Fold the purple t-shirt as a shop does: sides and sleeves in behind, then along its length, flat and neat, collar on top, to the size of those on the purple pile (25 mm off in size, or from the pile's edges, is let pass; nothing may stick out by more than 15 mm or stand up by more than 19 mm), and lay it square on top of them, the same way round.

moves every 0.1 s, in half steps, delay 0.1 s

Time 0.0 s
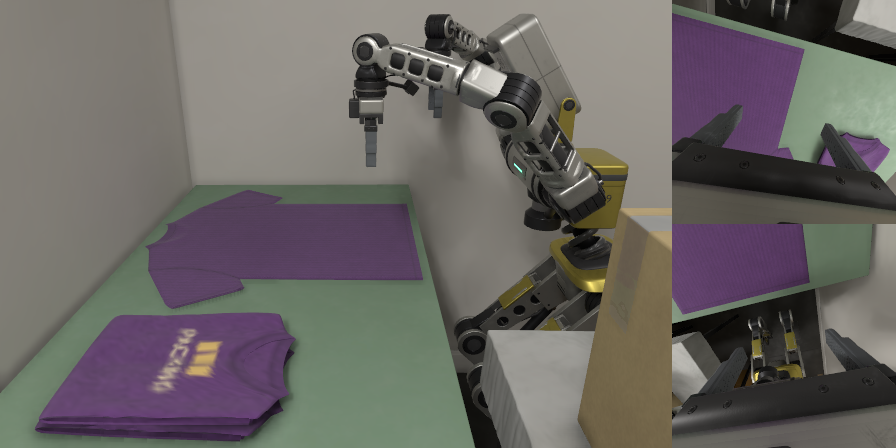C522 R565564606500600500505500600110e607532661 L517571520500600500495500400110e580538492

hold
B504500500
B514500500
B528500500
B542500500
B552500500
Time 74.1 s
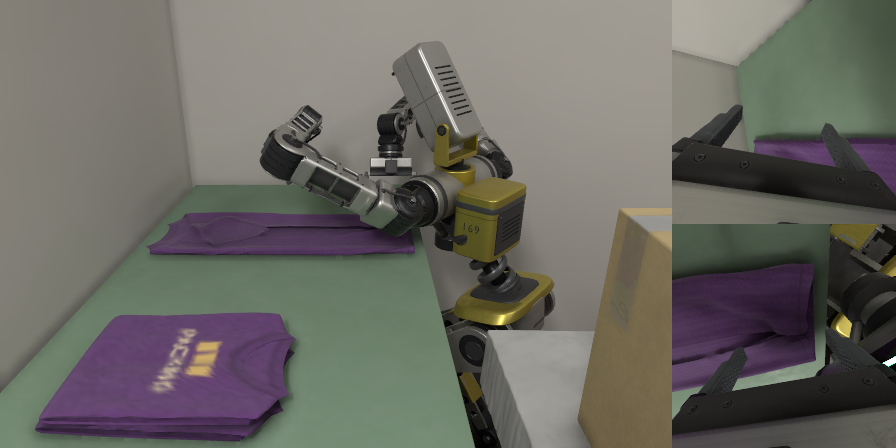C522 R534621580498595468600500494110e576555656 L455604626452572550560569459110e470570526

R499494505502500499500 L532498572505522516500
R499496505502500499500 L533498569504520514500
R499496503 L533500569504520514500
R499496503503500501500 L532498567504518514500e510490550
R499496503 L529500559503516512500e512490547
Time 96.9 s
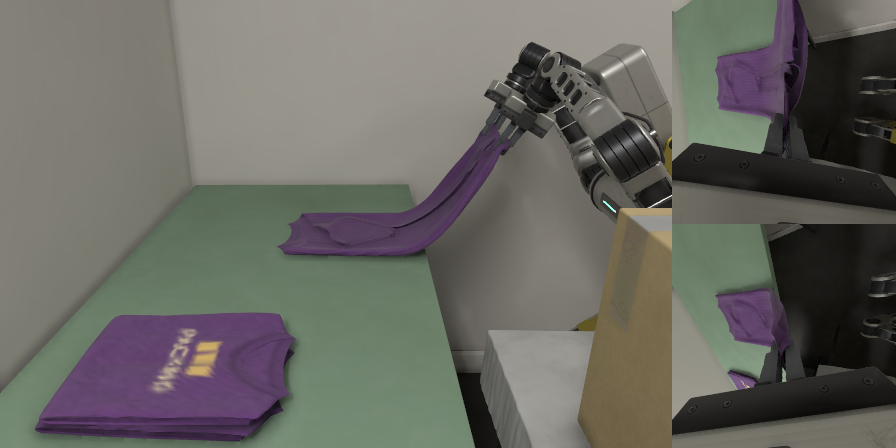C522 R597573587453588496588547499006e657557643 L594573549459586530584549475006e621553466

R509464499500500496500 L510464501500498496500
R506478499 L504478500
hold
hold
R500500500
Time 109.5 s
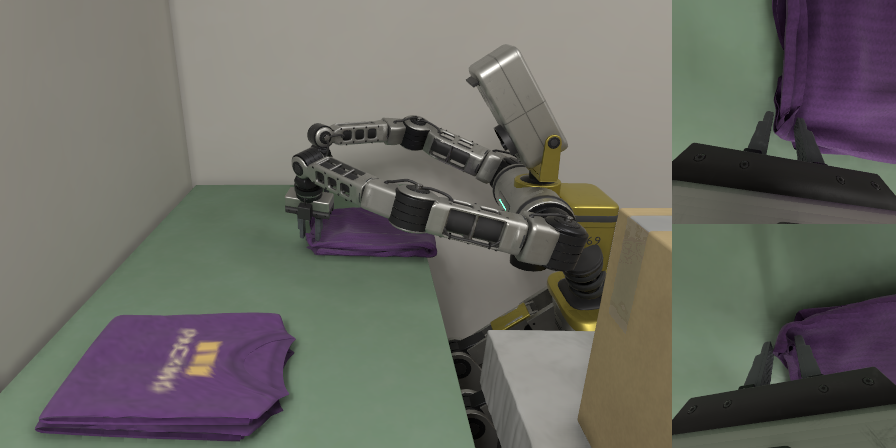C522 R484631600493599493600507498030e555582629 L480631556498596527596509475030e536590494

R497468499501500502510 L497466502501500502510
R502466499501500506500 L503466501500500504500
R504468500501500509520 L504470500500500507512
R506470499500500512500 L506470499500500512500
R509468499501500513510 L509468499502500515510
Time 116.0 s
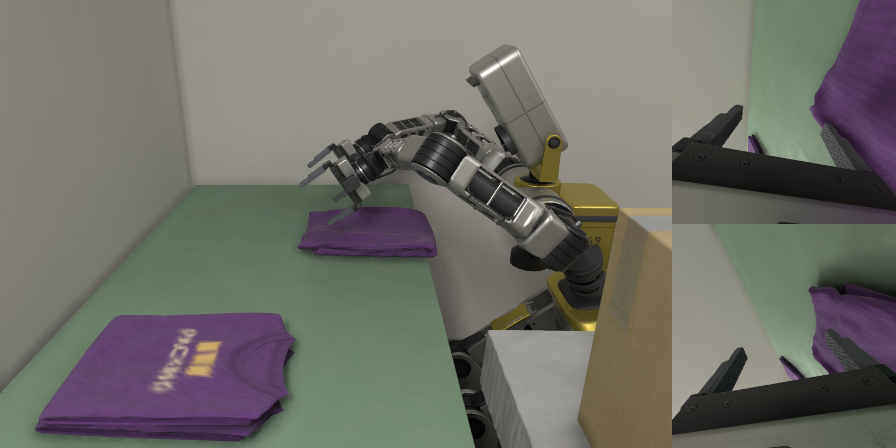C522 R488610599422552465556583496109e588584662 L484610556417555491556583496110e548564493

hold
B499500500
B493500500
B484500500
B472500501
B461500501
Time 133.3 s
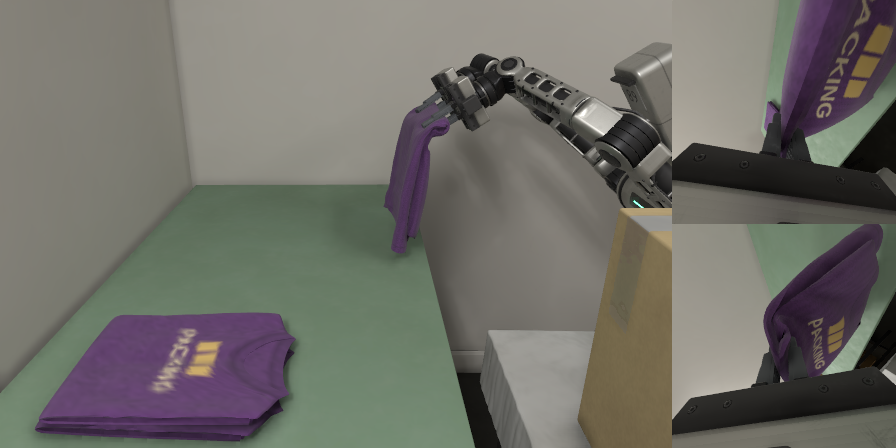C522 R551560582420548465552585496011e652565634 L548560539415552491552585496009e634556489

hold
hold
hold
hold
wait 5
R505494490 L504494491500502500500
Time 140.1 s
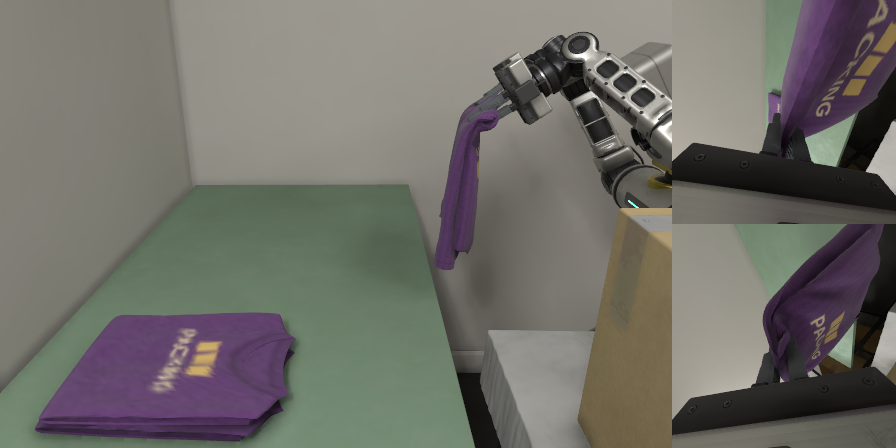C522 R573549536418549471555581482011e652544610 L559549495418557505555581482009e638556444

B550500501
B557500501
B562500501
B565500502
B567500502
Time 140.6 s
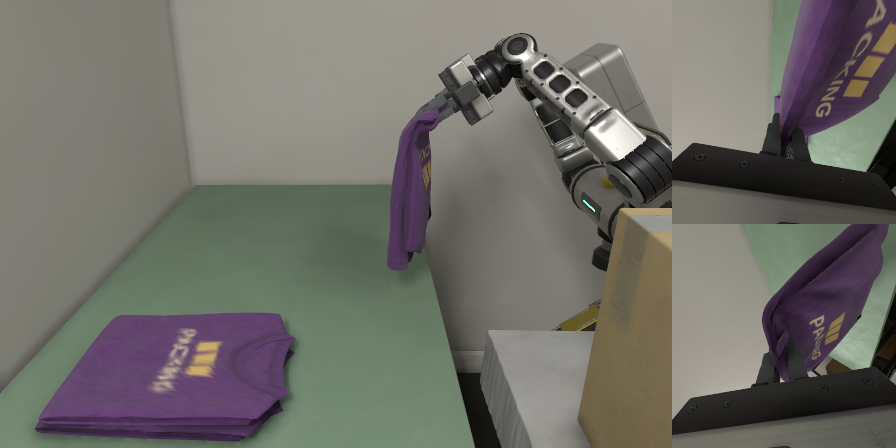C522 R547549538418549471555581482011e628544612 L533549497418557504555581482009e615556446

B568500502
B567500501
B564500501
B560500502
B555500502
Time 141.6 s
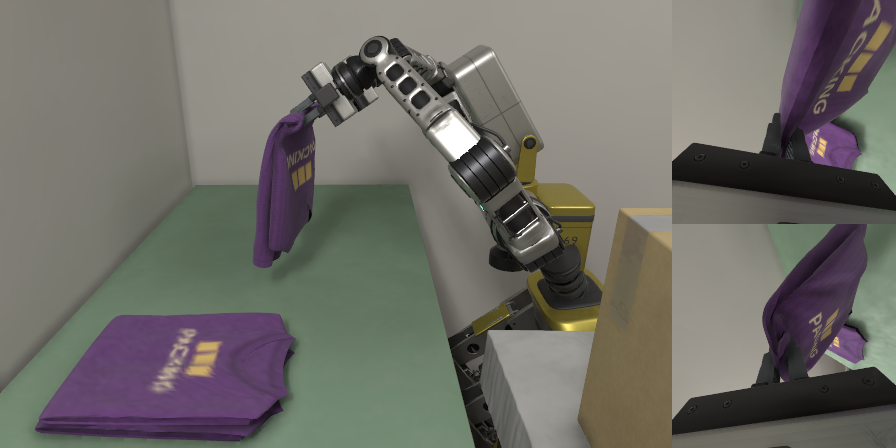C522 R486549540418549470556581482011e567544616 L473549500418557503556581482009e555556450

hold
B501500502
B501501504
B502500506
B503500508
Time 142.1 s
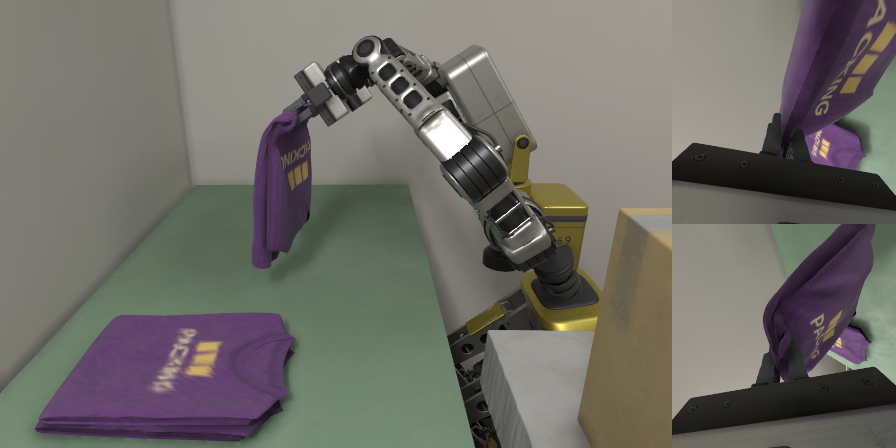C522 R484549539419549469556581483011e563544615 L471549499418557503556581483009e554556449

B505500509
B505500511
B505500512
B505500513
B506500515
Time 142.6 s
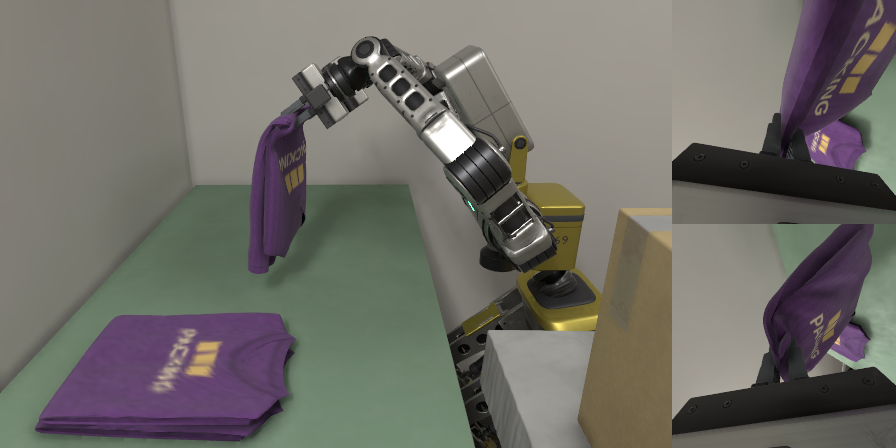C522 R482549535420549466556581485011e559544614 L470549494418557500556581485009e555556448

B506500516
B506500516
B507500517
B507500518
B507500518
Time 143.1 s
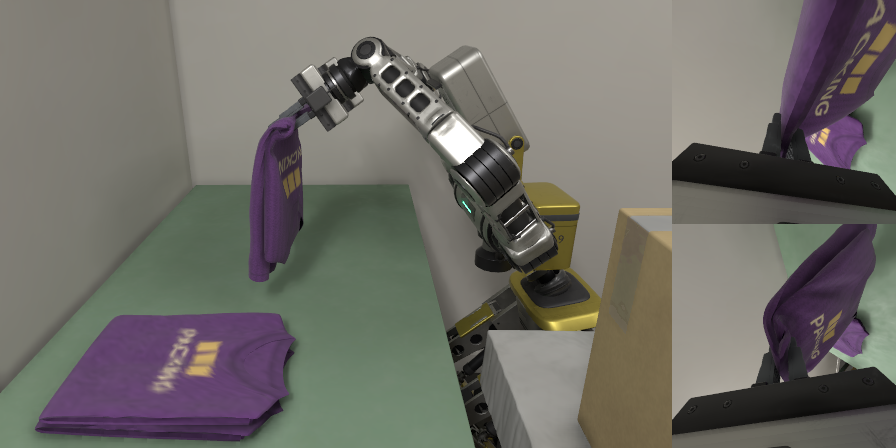C522 R479549528422549462557581488011e552544611 L470549486418557495557581488009e557556445

B507500517
B507500517
B506501516
B506501516
B506500515
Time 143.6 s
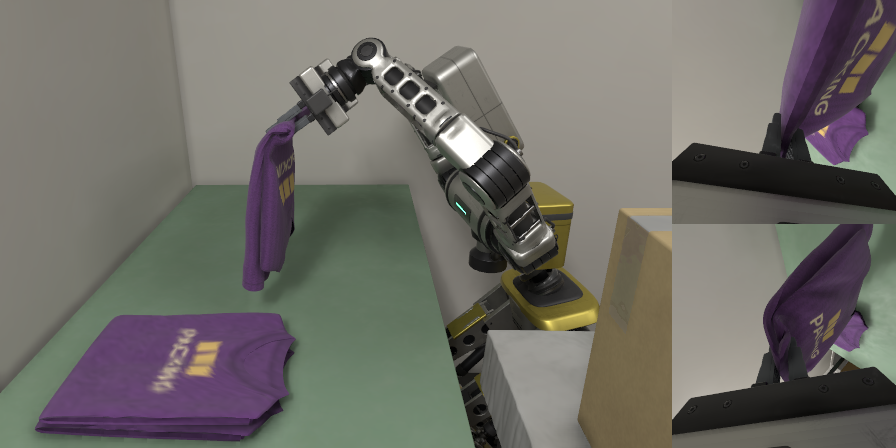C522 R476549520424549457558581492011e544544607 L470549477418557490558581492009e560556441

B505500514
B505500513
B504500511
B504500510
B503500508
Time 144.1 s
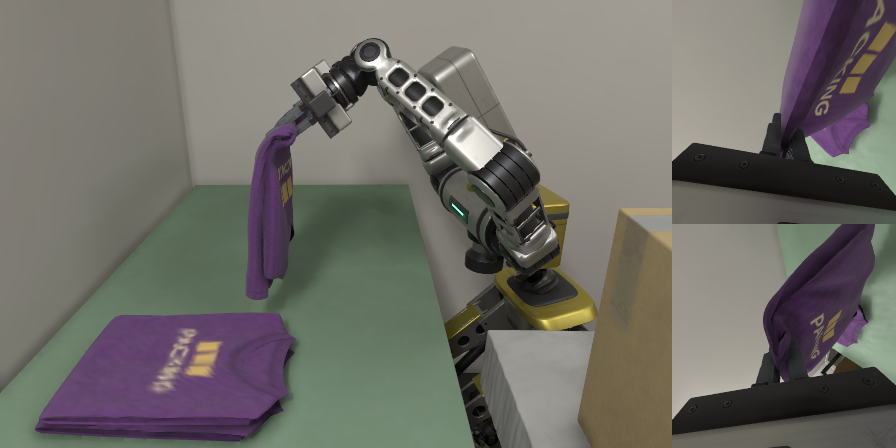C522 R475549513427549453558581495011e537544604 L471549470419557485558581495009e562556439

B502500506
B502500504
B501500503
hold
hold
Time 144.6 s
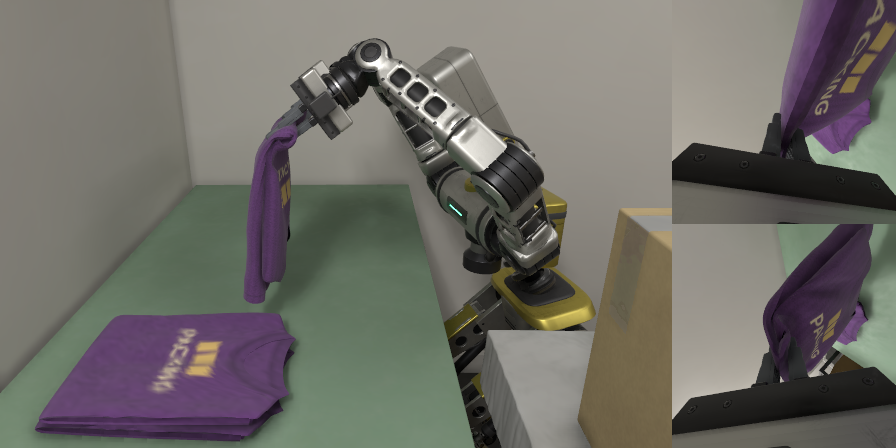C522 R474549510428549451558581496011e535544602 L471549467419557484558581496009e563556438

hold
hold
R500500500
hold
hold
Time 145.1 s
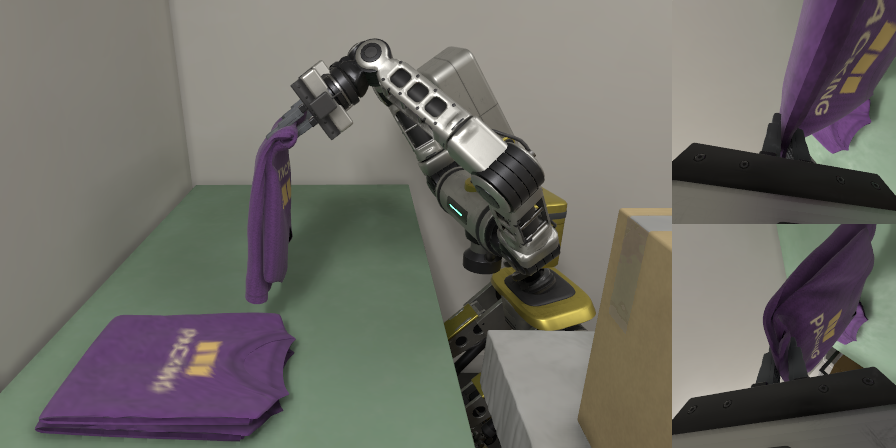C522 R475549510428549451558581496011e535544602 L471549467419557484558581496009e563556438

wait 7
R500500500
hold
hold
hold
hold
hold
B498500497
B490500486
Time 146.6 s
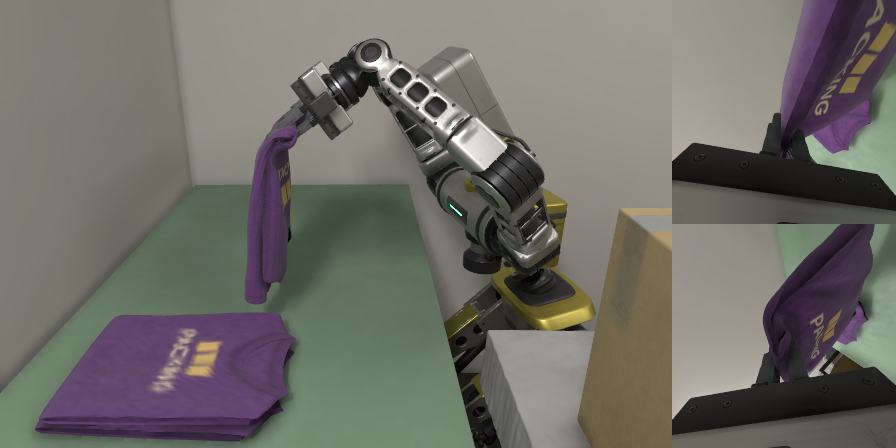C522 R474549510428549451558581496011e535544602 L471549467419557484558581496009e563556438

B478501469
R505496504 L502498503 B466501452
R503496505 L503498505 B459502441
B456502438
L500498500 B458502441
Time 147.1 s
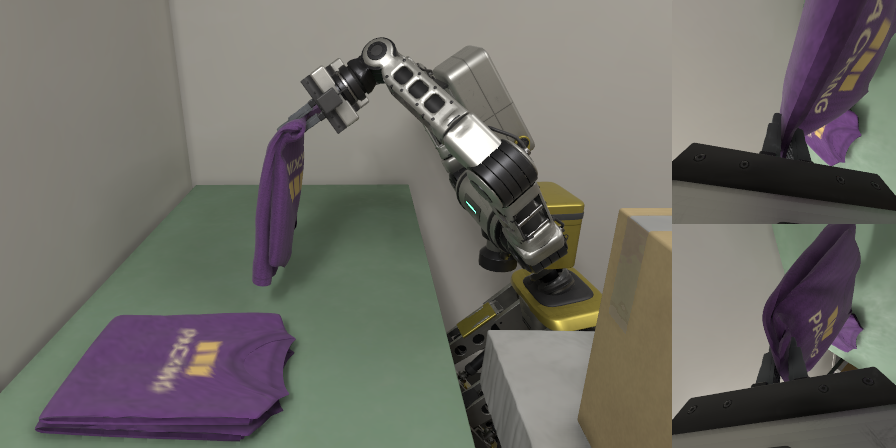C522 R484549528422549461557581488011e556544611 L476549486418557494557581489009e563556445

B465502450
B476502465
R498502497 L498502497 B489501483
L497502495 B505500497
L498502497 B521500502
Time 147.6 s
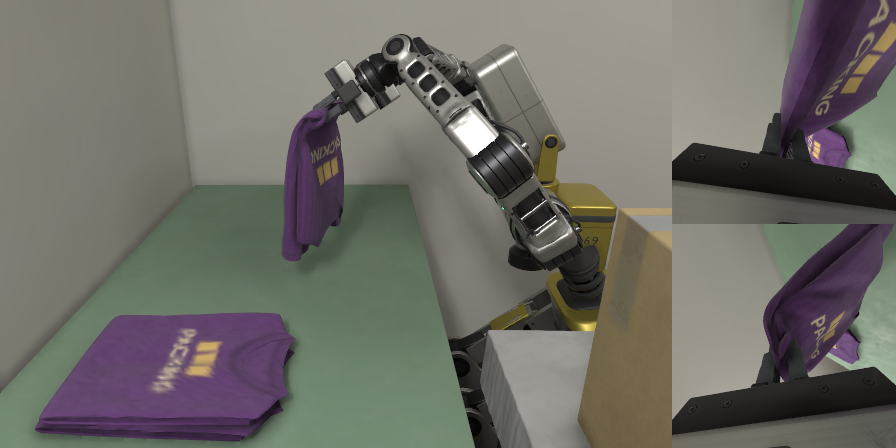C522 R500549547417549474554581480011e584544618 L485549507418557507554581480009e564556453

R496502500 B535500502
B546500501
B554500500
B558500500
B557500501
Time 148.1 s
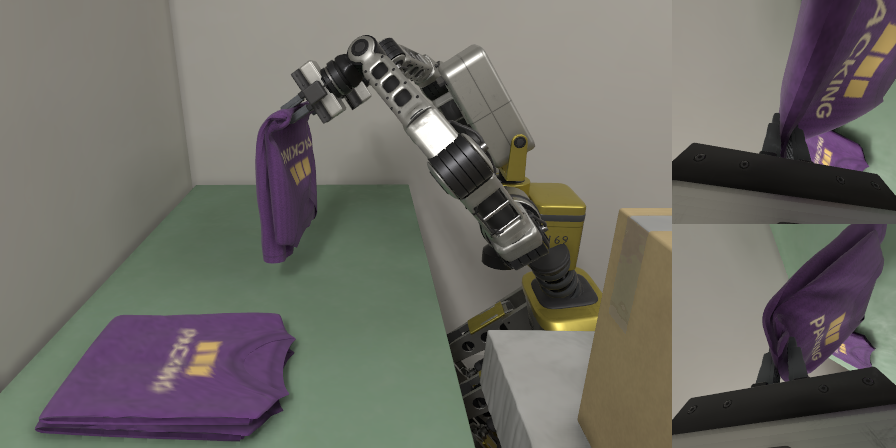C522 R481549548417549474555581480011e564544620 L466549508418557507554581480009e545556454

B550500501
B539500501
B525500500
B510500501
B500500508
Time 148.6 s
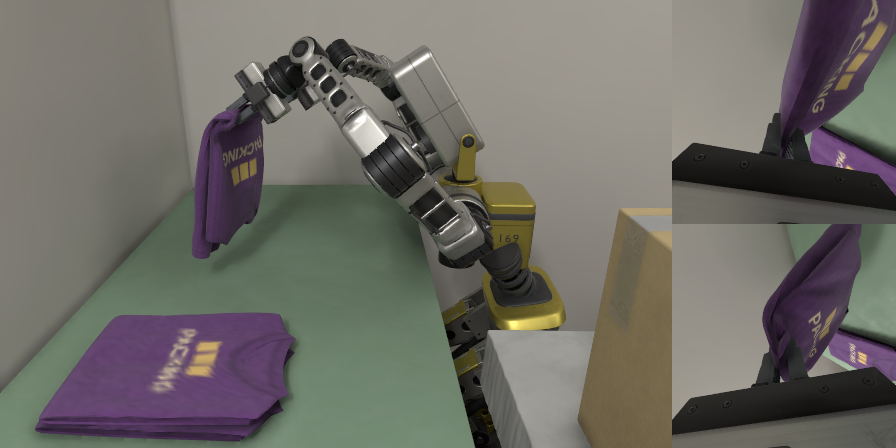C522 R456550551417549473555581480011e540544622 L441549511418557507555581480009e521556457

B498500521
R501498497 L501500497 B499500536
B500500549
R501500497 L500500496 B501500560
B501500567
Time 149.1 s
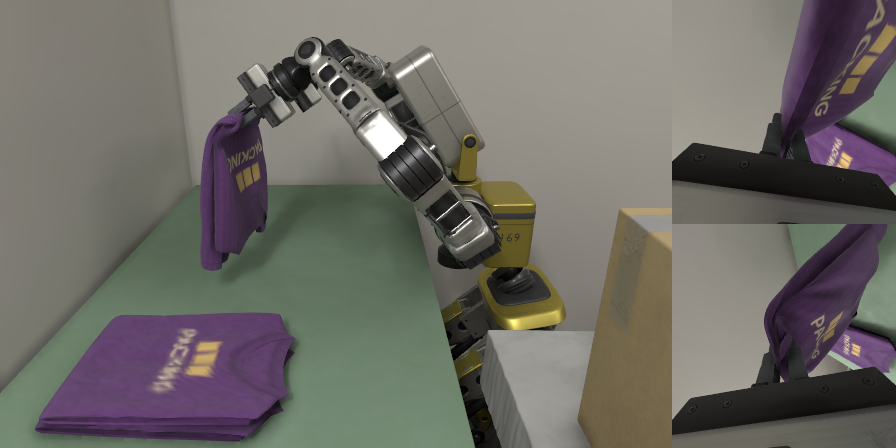C522 R457549535421549463557581487011e529544615 L447549494418557497557581487009e535557449

L501500497 B501500572
R502500499 B500500573
B500500570
B500500564
B500499555
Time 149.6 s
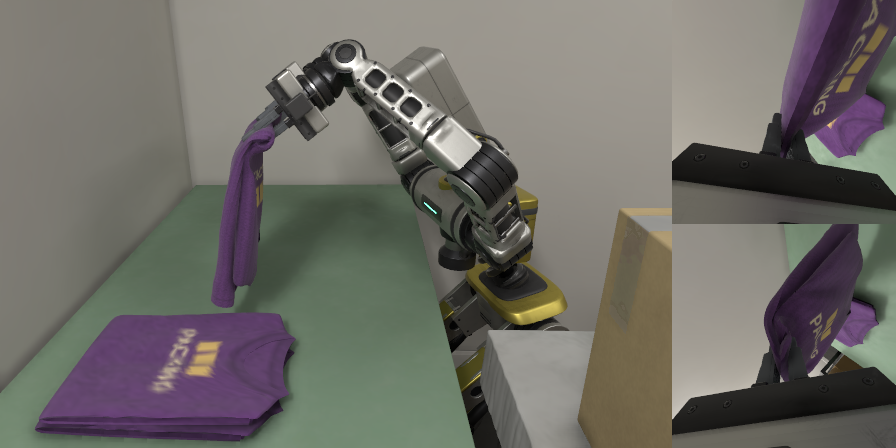C522 R463549505432549446558581501011e516544602 L463549463421557477558581501009e557557441

B500499543
R499498503 L499498503 B500500529
B500501514
R498500504 L497500502
hold
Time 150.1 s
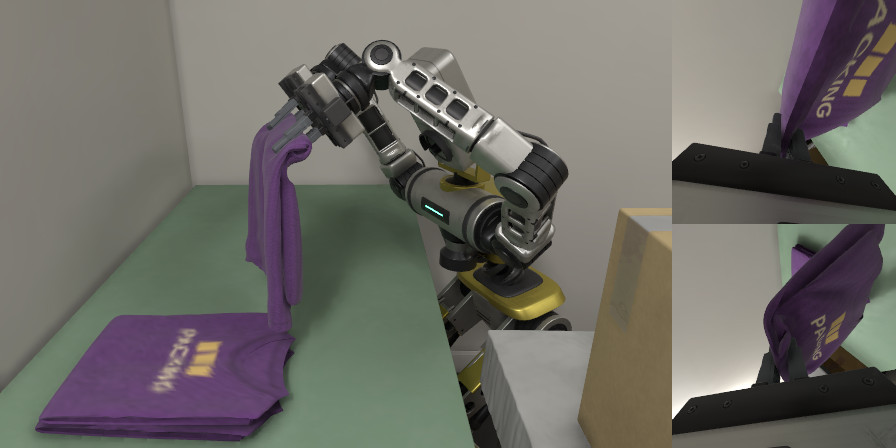C522 R470549489440549437558581509011e509544593 L477549447425557466557581509009e572557439

R499500503
hold
hold
hold
R500500500
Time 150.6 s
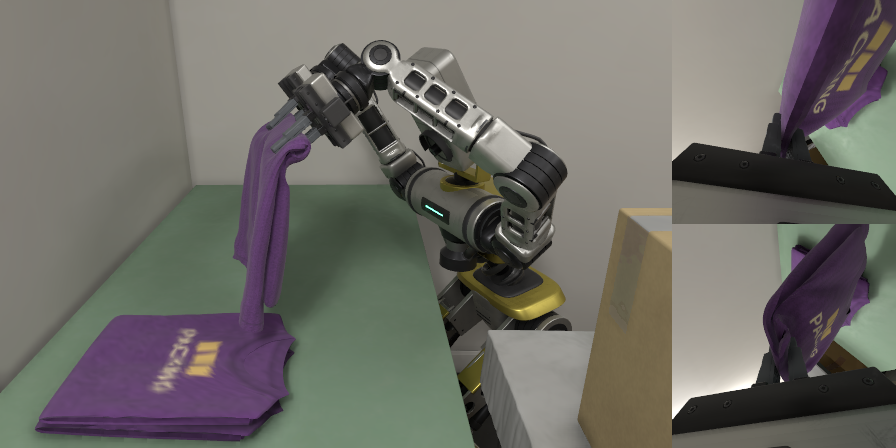C522 R470549490440549437558581509011e508544593 L476549447425557466557581509009e572557439

hold
hold
hold
hold
hold
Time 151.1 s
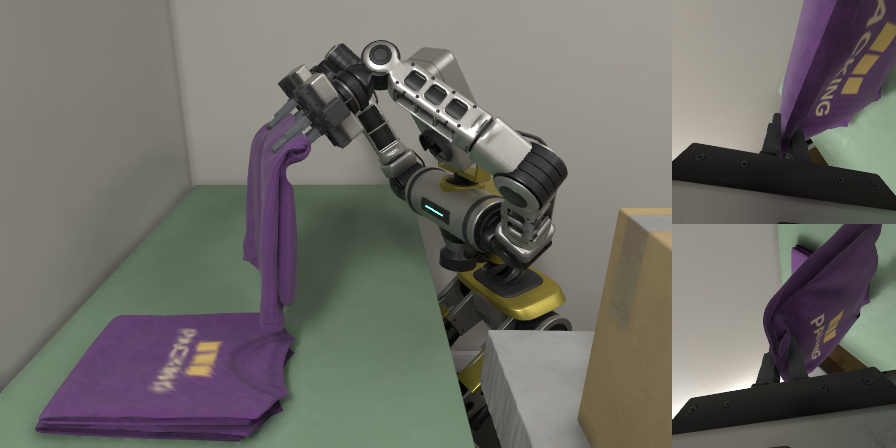C522 R470549490440549437558581509011e508544593 L476549447425557466557581509009e572557439

hold
hold
hold
hold
hold
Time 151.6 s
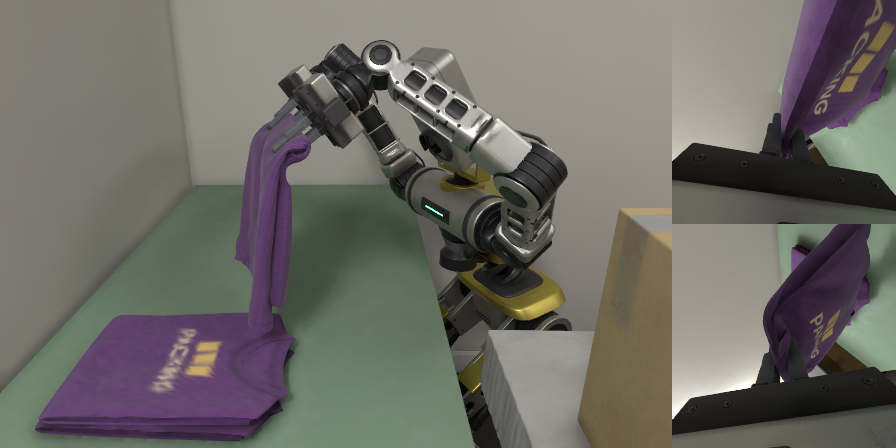C522 R470549490440549437558581509011e508544593 L476549447425557466557581509009e572557439

hold
hold
hold
hold
hold
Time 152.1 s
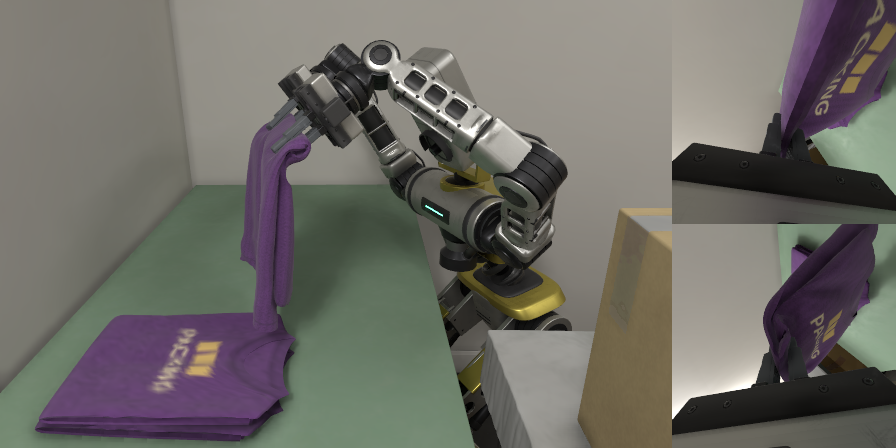C522 R470549490440549437558581509011e508544593 L476549447425557466557581509009e572557439

hold
hold
hold
hold
hold
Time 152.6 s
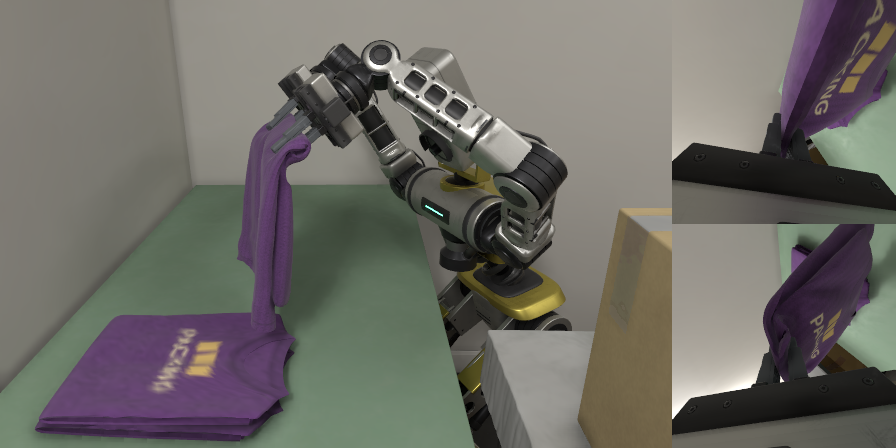C522 R470549490440549437558581509011e508544593 L476549447425557466557581509009e572557439

hold
hold
hold
hold
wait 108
Le492508495
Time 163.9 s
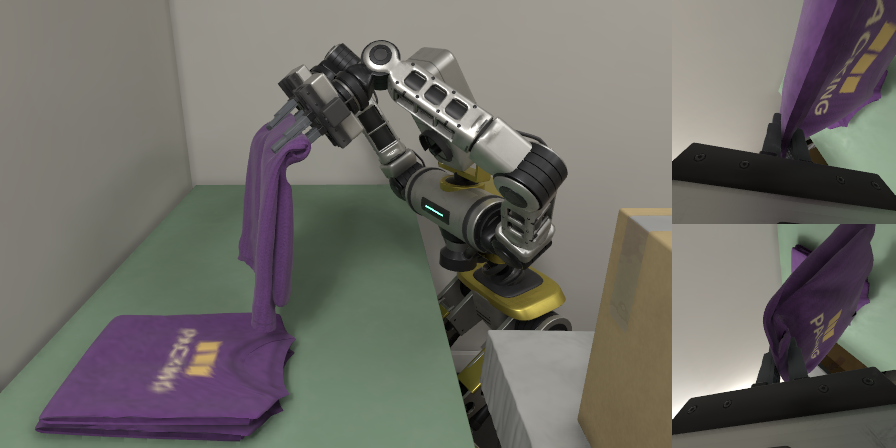C522 R470549490440549437558581509011e508544593 L476549447425557466557581509009e572557439

Le479520489
Le470528486
Le467532488
L500500500e463532490
Le463532492
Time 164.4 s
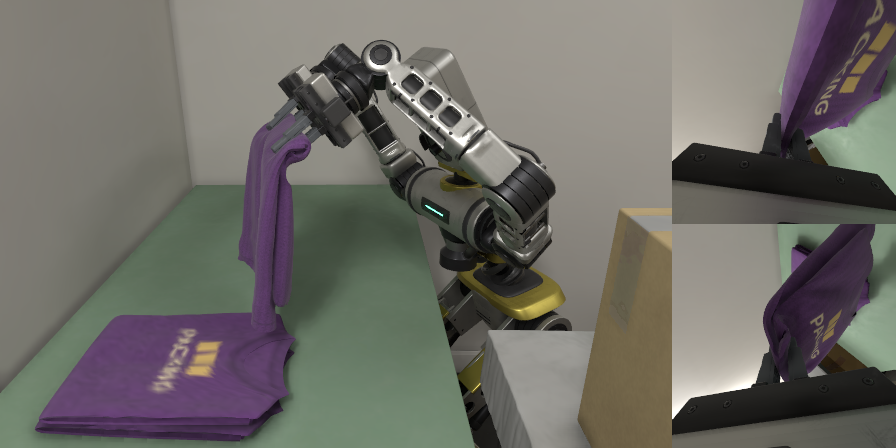C522 R470549490440549437558581509011e508544593 L476549447425557466557581509009e564564436

Le463532497
Le462532500
Le459534502
Le458532504
Le460530508
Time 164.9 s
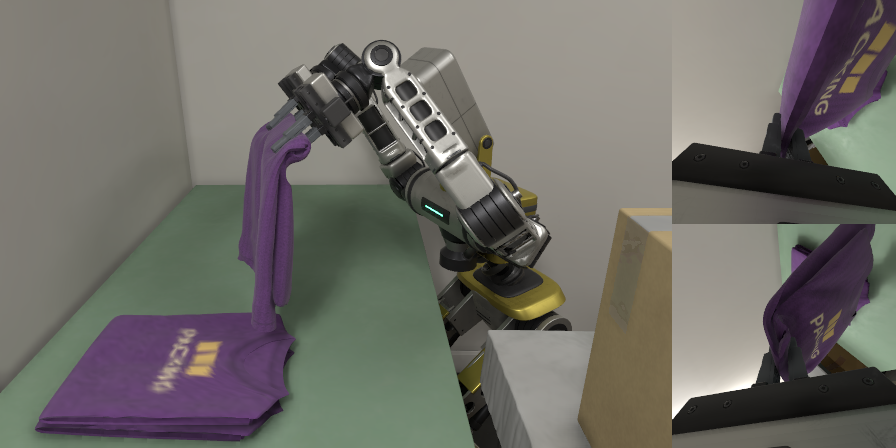C522 R470549490440549437558581509011e508544593 L476549447425557467557581509009e556571436

Le461530512
Le463528513
hold
hold
hold
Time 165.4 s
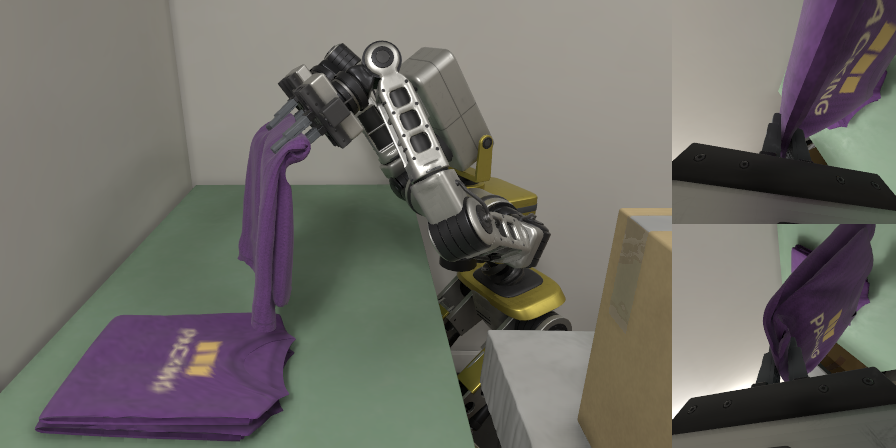C522 R470549490440549437558581509011e508544593 L476549447425557466558581509009e547578438

hold
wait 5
Re485512498
Re469522495
Re465524493
Re469524491 L500500500
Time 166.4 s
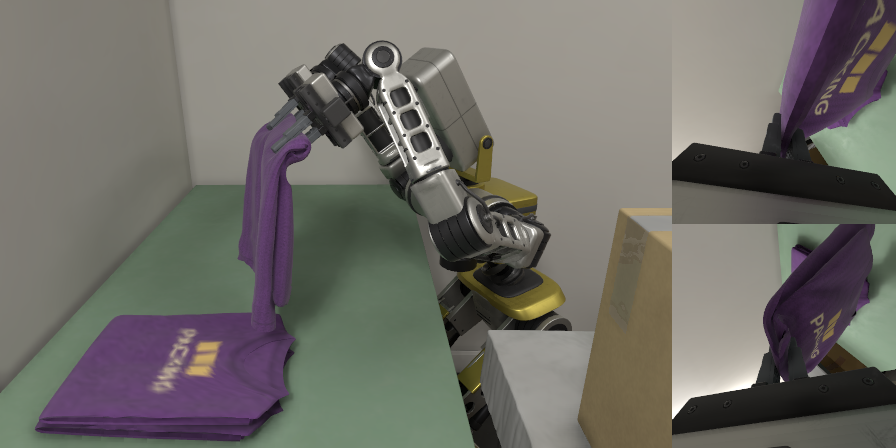C522 R470549490440549437558581509011e505546592 L476549447425557466557581509009e547577438

R506500491 L506500491
R515498482498500501500 L511500479e521498485
R523498472 L517498471500502500500e533494477
R524498471498500501500 L519498470498502501500e536494475
R523500469e506498471 L516500469498502501500e538496477
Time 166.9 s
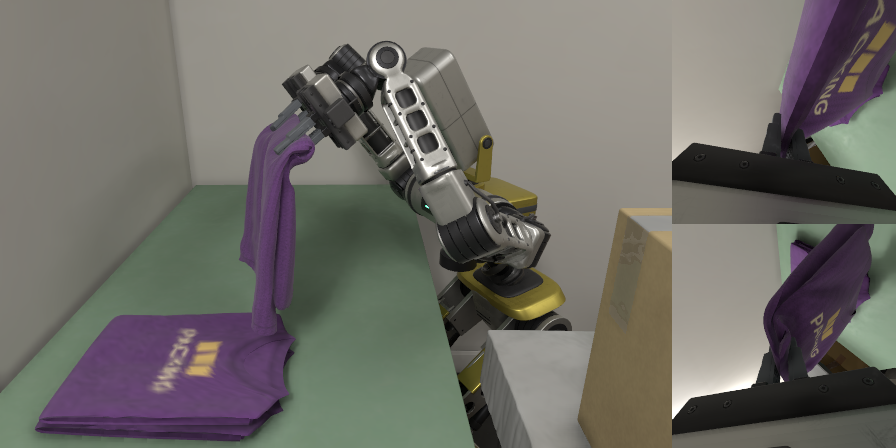C522 R472549486440548436557582508011e503548588 L478549444425557467558581508009e551577435

R523498469497500499500 L518500468e539496479
R522500468497500499500 L518500468500502500500e533500482
R525498468 L518498468
R523500469498500501500 L519500465498502501500
R522500468497500502500 L518500463
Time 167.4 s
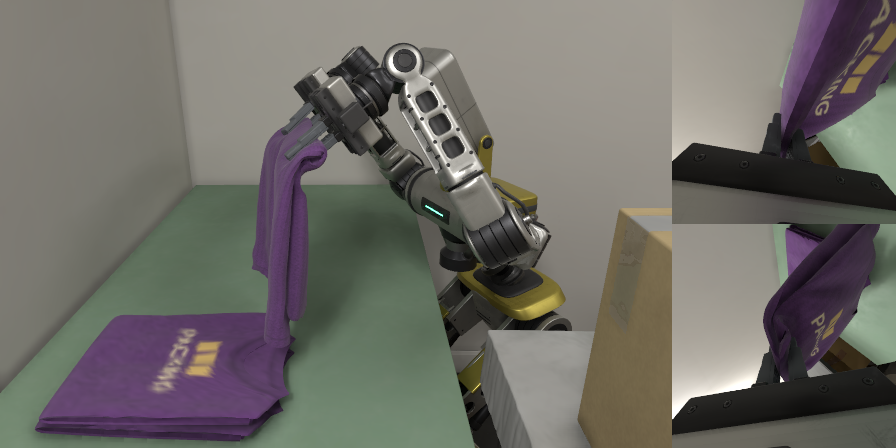C522 R479549477440547436558582506011e506547579 L483549434424556467557582506009e561577429

R521500466 L516502465
R522500468498500501500 L515500467498502501500
R522500468497500499500 L515500467
R522502468497500499500 L516502465497502499500
R519502470498500501500 L514502466
